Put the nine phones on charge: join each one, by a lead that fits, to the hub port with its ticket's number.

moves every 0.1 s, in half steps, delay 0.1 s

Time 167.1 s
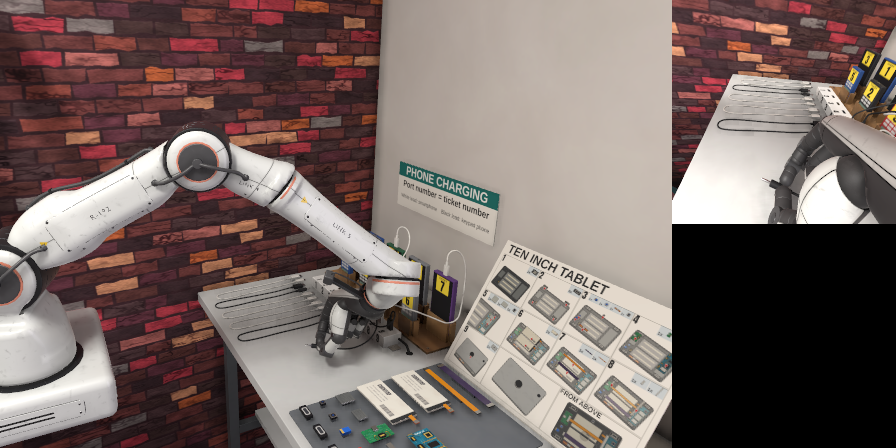C518 R495655505459591493488502599000t525555654i527578656m509565588r486561578l468560571e446541462

R529452516538498468500
R536440518543500459500t501511494i502489494m500499501r499500501l501499501
R536442520542500457500t502514492i503486492
R536446520538502456500t502517491i503484491m500500501
R535448522534502454500t502519489i502482488
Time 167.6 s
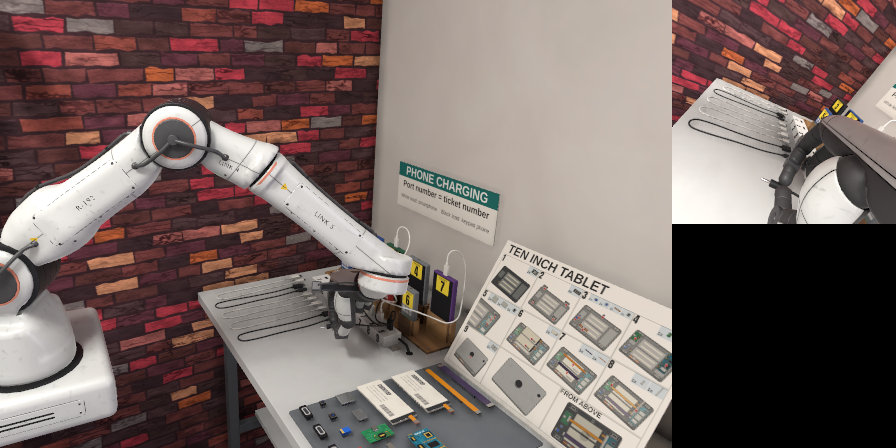C518 R506642512494596527482473595000t526556654i529578656m509564589r485561579l468559572e438529456

R534452524531504451500t503522488i501479486
R534456526528506448500t504524486i502476484
R534460526522506446500
R536462526516506444500
R535462528510508442500
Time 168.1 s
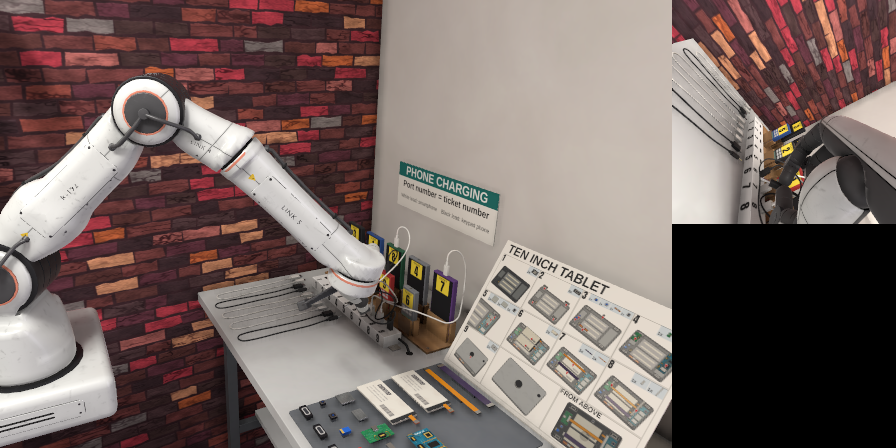C518 R518630520535582545471463588000t524556654i527579657m509564589r485561579l468559572e431522454

R534462530505510441500
R534462530500510441500
R536464531496508442500
R544472533490508446500
R555482539489508450500
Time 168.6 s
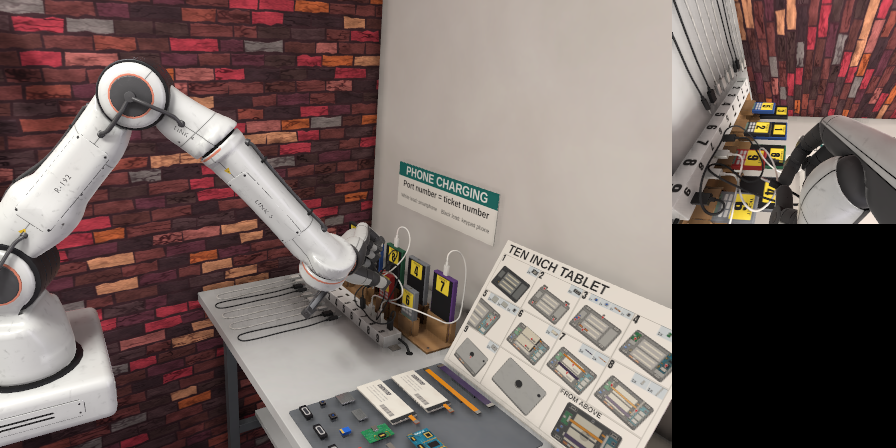C518 R530619528575551542463480591000t525557653i527579657m509564589r485561579l468559572e425517458

R560500541490506461500
R561512539493504470500
R555520533496502480500
R543520524497500489500
R522512516
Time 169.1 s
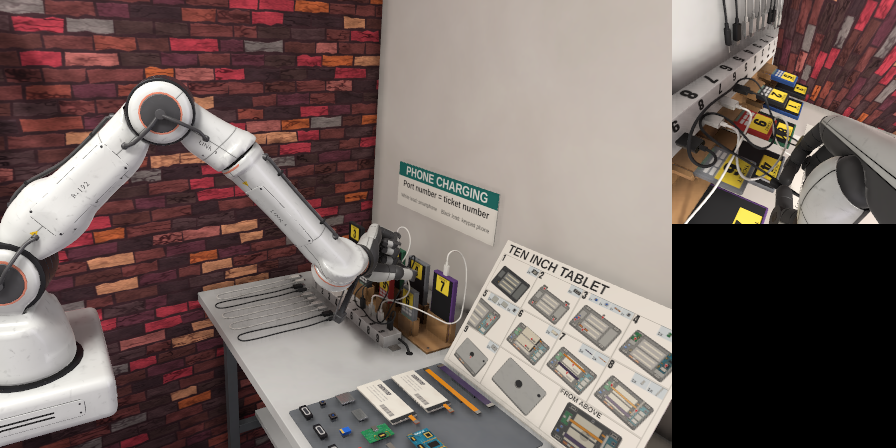C518 R548620538589530535464498593000t525556653i527579657m509564589r485561579l468559572e433525466

R506502506
R498498499501500498500t506523487i505476483
Rt505519489i503479485m500500499r500501499l501500499
Rt505515492i503483488m500501497r500502497l500501498
Rt505511495i503487492
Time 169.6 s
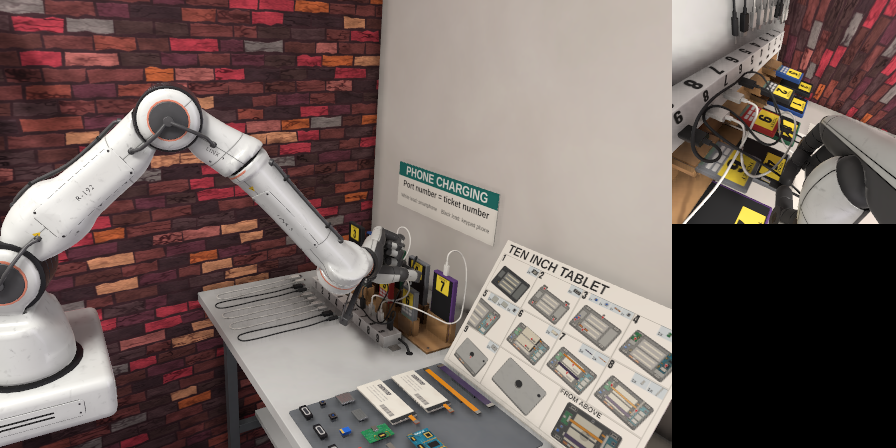C518 R549621539589529535464499593000t525556653i527579657m509564588r485562579l468559572e434526466

Rt503508496i501489493m500500499r500500499
Rm500499501l501500501
R498496499
hold
Rm500500502r500500501l501499501
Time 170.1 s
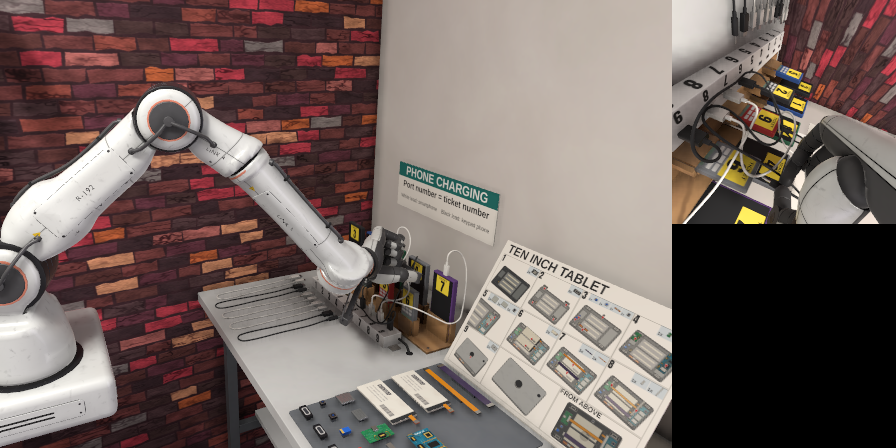C518 R549621539589529535464498593000t526555654i526578656m509564587r486562578l468560571e434526466

hold
hold
R498506499498500487500
R498514499495500477500
R496516499497500482500t502511495i502489493
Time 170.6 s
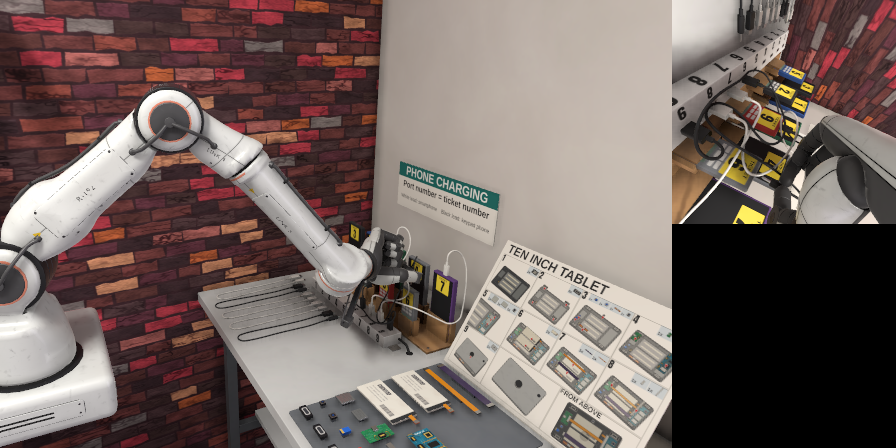C518 R549622539591525534464502593000t526555654i526578656m509564589r486562579l468559572e434527467

R496508499t499512494i502488494
R498504499t500512494
R498502499
R498502499
hold
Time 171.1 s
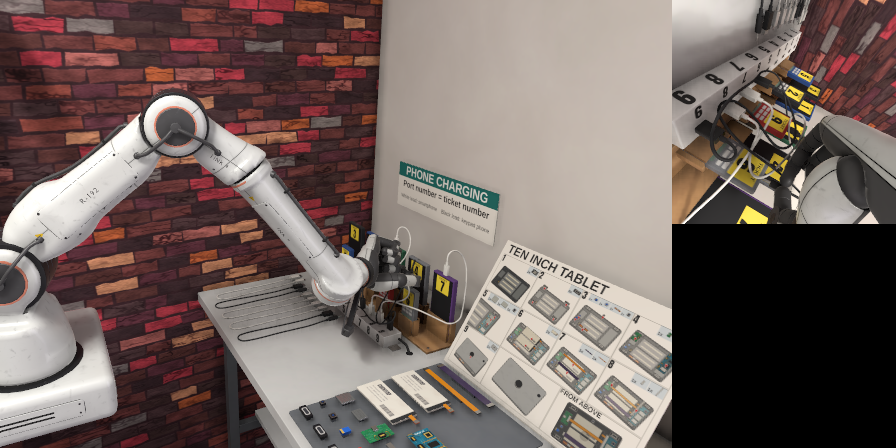C518 R549624539592520534464504593000t526555654i526578656m509564589r486562579l468559572e436529467

hold
hold
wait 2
R499500497t501513493i503487493
R499502497
hold
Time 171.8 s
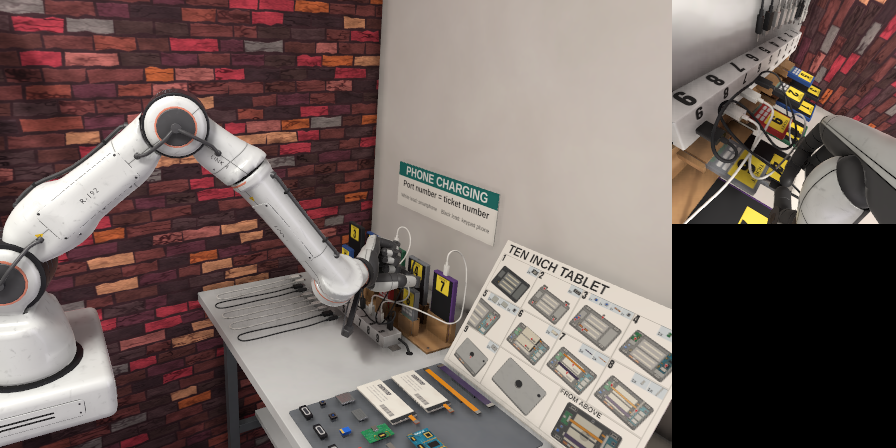C518 R549624539592520534464504593000t526555654i526578656m509564589r486562579l468559572e436529467

R497504497t501517491i502484490
R497508497t501520489i502481488
R497512497t502523487i502478486
R499514497t504526485i502475484
R499514497t506528483i504473482
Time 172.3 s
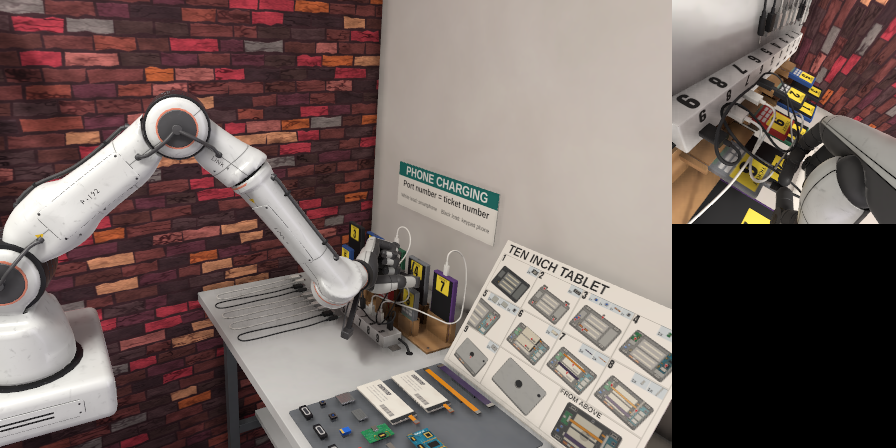C518 R549625539592520534464504593000t523555654i528578657m509564589r486562579l468559572e436530468

R499516497t507530481i505471480
R497516497
R497518497
R497522497
R499524496
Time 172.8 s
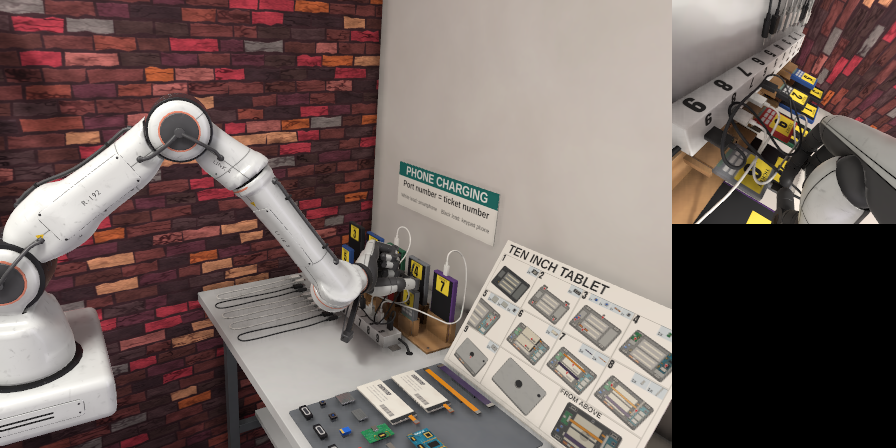C518 R549627539592519534464504593000t522555655i526578657m509564589r486562579l468559572e437531468

R497522495
hold
R497522497497500501500
hold
hold
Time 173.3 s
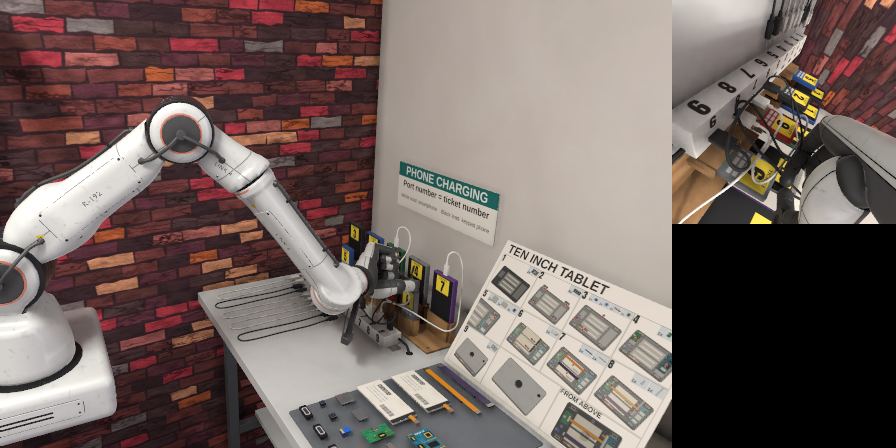C518 R549628539592519535464504593000t521555655i526578657m509564589r486562579l468559572e438532468

R497508497500500500500
R499498497
R499496497t506522487i504480486m500500503r500499502l501499502
Rt504505495i501496495m500497510r500497508l501497507
Rt503492500i499508499m500499510r500495510l501497511
